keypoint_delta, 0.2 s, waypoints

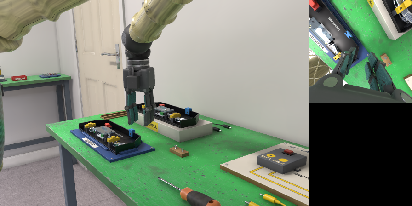R -51 250 915, -1 100 1, 93 1 -36, 38. Camera 350, -1 22 97, 100 4 0

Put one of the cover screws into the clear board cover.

R565514460519500523486500477
